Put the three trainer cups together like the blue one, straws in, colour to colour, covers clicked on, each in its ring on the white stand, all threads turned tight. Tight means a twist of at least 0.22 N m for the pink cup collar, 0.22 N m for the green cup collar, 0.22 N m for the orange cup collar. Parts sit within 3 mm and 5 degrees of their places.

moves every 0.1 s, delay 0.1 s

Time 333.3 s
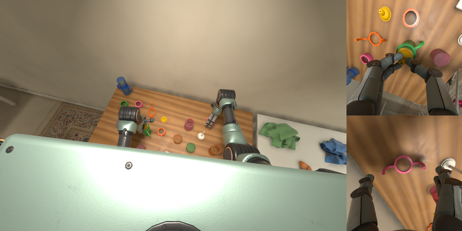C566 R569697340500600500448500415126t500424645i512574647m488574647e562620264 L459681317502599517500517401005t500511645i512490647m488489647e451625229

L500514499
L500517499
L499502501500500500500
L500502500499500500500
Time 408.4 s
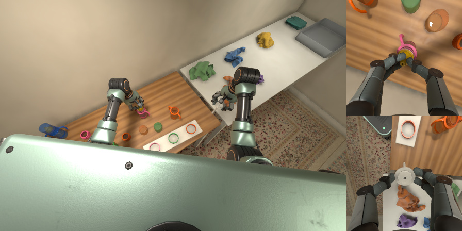C566 R567658338488599501432491573036t500473645i512527646m488527646e565621261 L450681349515599508432516428003t500513645i512497645m488488647e434624265

L499503499t500502500i500498501m500499500
L499503499500500500500t500503500i500496501m500497500
L499502499500499500500t500504500i500495501m500496500
L500499499t500507500i500489501m500494500
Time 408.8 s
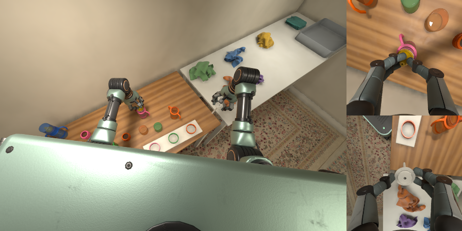C566 R567658338487599501432491573036t500473645i512527646m488527646e565621261 L450681349515599508432516428006t500515645i512496645m488486647e434623265

L500494499t500514500i500475501m500485499
L500488499t500515500i500475500m500484499
L497485498500499500500t500510500i500483500m500489499
L491487495499496500500i500493500m500495500
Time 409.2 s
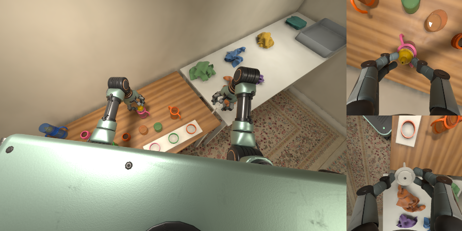C566 R567658338488599501432491573036t500473645i512527646m488527646e565621261 L450678349515599508433516428039t500529645i512473646m488472646e433623264

L482492491497492499500t500505500i500495500m500496500
L469501486496486499500t500512500i500489500m500489500
L458509482495481499500t500511500
L448514478493476499500
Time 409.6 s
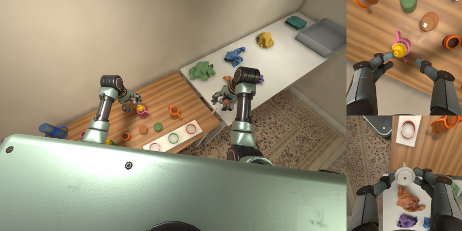C566 R567658338487599501432491573036t500473645i512527646m488527646e565621261 L440676345514599506445513418056t500537646i512464646m488464646e421621261

L443514475493474499500
L442511474493472500500
L442506475493471500500
L441500477493469500500
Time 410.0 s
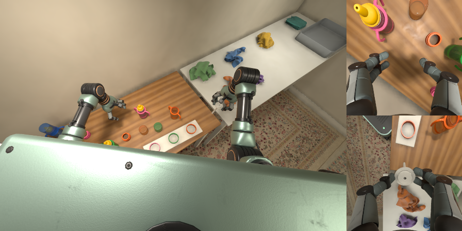C566 R567658338488599501432491573036t500473645i512527646m488527646e566621261 L416680335514599501481504402066t500542645i512459646m488459646e401613254

L441499479494468501500
L443503482495467502500
L445510484496466502500
L449520486497465503500
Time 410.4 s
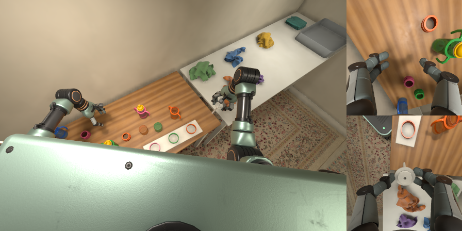C566 R567658338488599501432491573036t500473645i512527646m488527646e566621261 L394681327513599499522496403066t500542645i512459646m488459646e388602251

L451529486498465504500
L452535483498465505500
L457536480499468506500
L463533479499472506500
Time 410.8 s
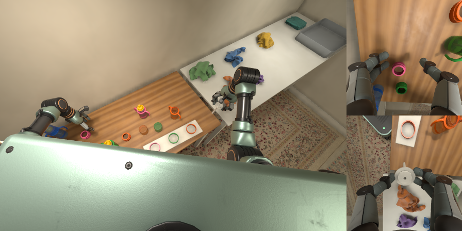C566 R567658338488599501432491573036t500473645i512527646m488527646e566621261 L372692321508600501568495427066t500542645i512459646m488459646e386600251

L470527480499477505500
L480519484499484504500
L489511490499491503500
L496504496500496502500
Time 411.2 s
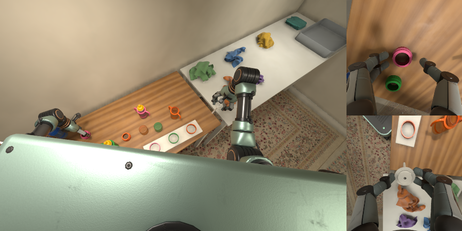C566 R567658338488599501432491573036t500473645i512527646m488527646e566621261 L358704313501600500590499456066t500542645i512459646m488459646e389603253

hold
L501501498500500500500
hold
hold
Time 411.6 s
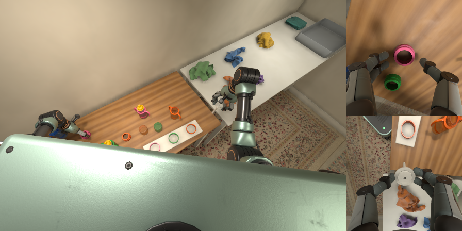C566 R567658338488599501432491573036t500473645i512527646m488527646e566621261 L357704312500600500591500458066t500542645i512459646m488459646e389603253

hold
hold
L501500500
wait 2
L501503499
L501507499
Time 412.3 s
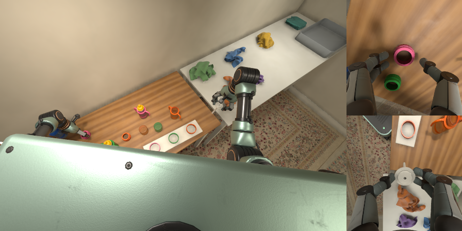C566 R567658338488599501432491573036t500473645i512527646m488527646e566621261 L358705312500600500591500457066t500542645i512459646m488459646e390604254

L501512499
L501515499t500496500i500504500m500504500
L501514499500500501500t500488500i500512500m500512500
L501511499t500494500i500504500m500504500
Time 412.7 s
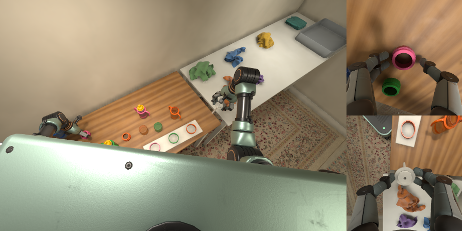C566 R567658338488599501432491573036t500473645i512527646m488527646e566621261 L358710312501600500591499458062t500540646i512461646m488461646e392605257

L500506500t500498500i500502500m500502500
Lt500499500i500501500m500501500
Lt500490498i500508499m500508499
Lt500481496i500514498m500514498
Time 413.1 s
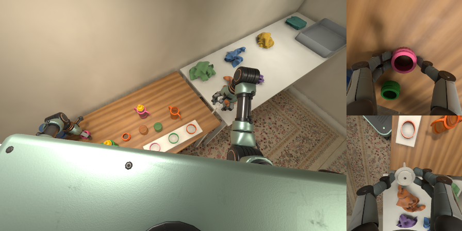C566 R567658338488599501432491573036t500473645i512527646m488527646e566621261 L358712312500600500590500457052t500535646i512466646m488466646e394607259

Lt500477493i500517496m500518496
hold
L501500499t500478493i500518496m500518496
L501496500
